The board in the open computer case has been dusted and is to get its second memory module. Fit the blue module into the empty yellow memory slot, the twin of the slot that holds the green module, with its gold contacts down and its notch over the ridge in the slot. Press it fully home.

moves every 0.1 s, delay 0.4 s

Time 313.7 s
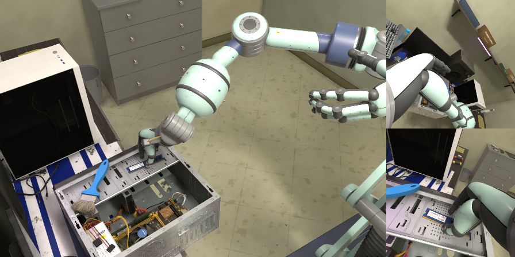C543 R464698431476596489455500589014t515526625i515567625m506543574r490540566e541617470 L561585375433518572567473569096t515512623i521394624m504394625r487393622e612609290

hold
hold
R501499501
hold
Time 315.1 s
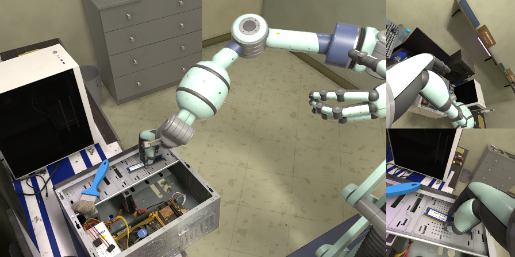C543 R464699431476596489455500589004t516533625i516561626m506543574r490540566e541617469 L561586375433518572567473569096t515512623i521394624m504394625r487393622e612609290

Rt500505498i501495498
Rt500510497i501492497m500500498r500500498
Rt501515495i502488495m500500497r500500497 L501499501
Ri502487495m500500497r500500497
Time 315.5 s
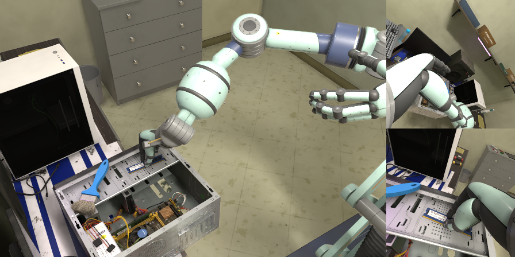C543 R464698431476596489455499589000t515534625i516556627m506543574r490540566e541617469 L561586375433518572567473569096t515512623i521394624m504394625r487393622e612609290

Rm500500497r500500497
R502501501m500500497r500500497
Rm500500497r500500497
hold
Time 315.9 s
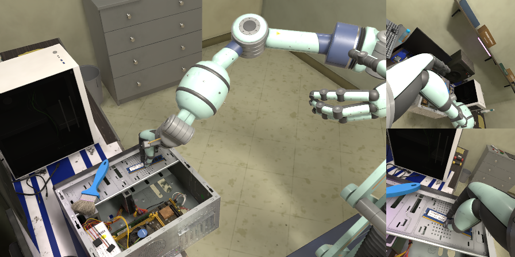C543 R464699431476596489455499589000t515535625i516556626m506543572r490540564e541617469 L561586375433518572567473569096t515512623i521394624m504394625r487393622e612609290

Rm500500497r500501497
hold
hold
R502499501501500500500m500500497r500501498
R502497501
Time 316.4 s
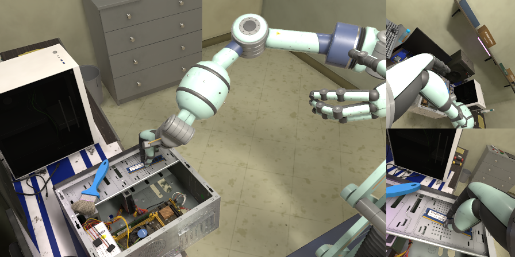C543 R464699431476596489455499589000t515535625i516556626m506544568r490540560e541617469 L561586375433518572567473569096t515512623i521394624m504394625r487393622e612609290

R501494500503499502500t501513496i502488496m500501498
R501492501505499503500t500509497i501492497m500501499r500501500
R502492501507499504500t500508498i501493498m500500501r500500501
R502493501508499506500m500500502r500500502
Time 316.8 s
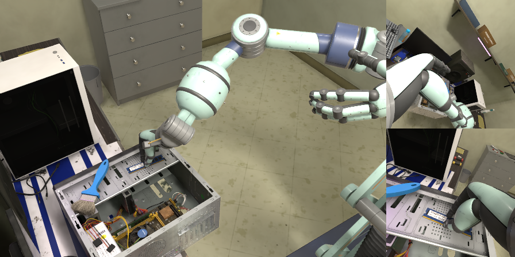C543 R464698431476597489455499589000t515535625i516557626m507544565r490542557e541617469 L561586375433518572567473569096t515512623i521394624m504394625r487393622e612609290

R500495502511498507500
R499497503513498508500m500500502r500500502
R500499503514498509500
R500499503514498509500
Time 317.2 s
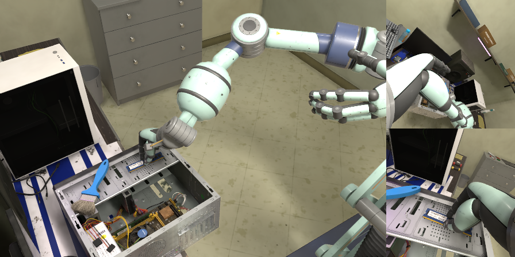C543 R464696431472596497454489588000t515535625i516557626m507544564r490542557e541616468 L561586375433518572567473569096t515512623i521394624m504394625r487393622e612609290

R500499503514497509500
R500499503514497510500
R500501504515498510500
R499502504515498509500
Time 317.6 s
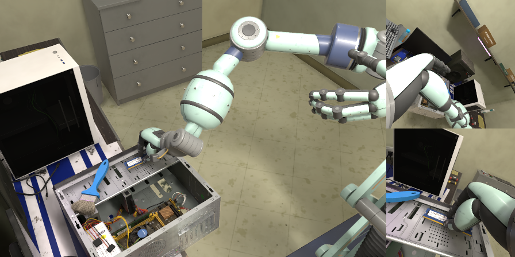C543 R463695432461591514453467582000t515535625i516557626m507544566r490542559e539617462 L561586375433518572567473569096t515512623i521394624m504394625r487393622e612609290

R499504503514498509500
R500504503512498508500
R501503503509499506500
R501501502506499504500
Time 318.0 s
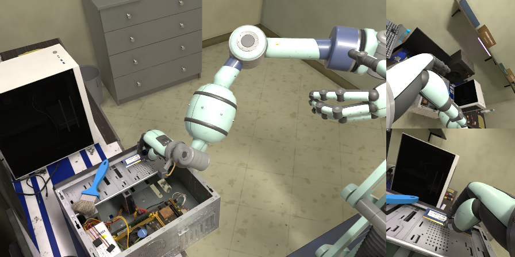C543 R461695434448580530456445571000t515535625i516557626m507544566r490542559e538620455 L561586375433518572567473569096t515512623i521394624m504394625r487393622e612609290

R501500502503499502500
R501500501
hold
hold
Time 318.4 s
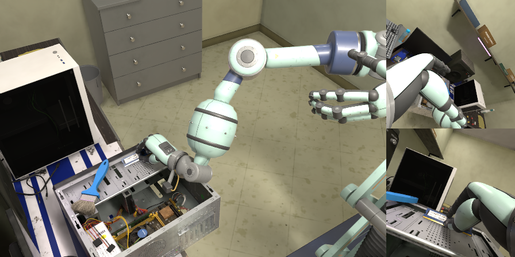C543 R460696435440569541461430560000t515535625i516557626m507544566r490542559e538624450 L561586375433518572567473569096t515512623i521394624m504394625r487393622e612609290

R502498501500500501500
R502499501499498502500
R503501502498496503500
R503501502
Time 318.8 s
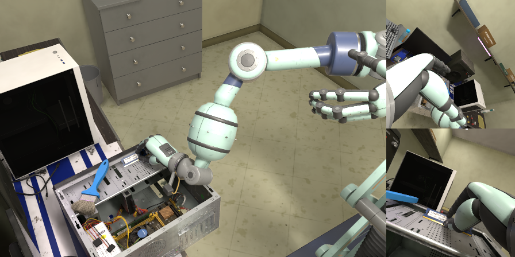C543 R460697436439568542461429558000t515535625i516557626m507544566r490542559e538625450 L561586375433518572567473569096t515512623i521394624m504394625r487393622e612609290

R502501501499499501500
R501502501
R502498501t500507498i501491497 L501500500
Rt501507498i502490497
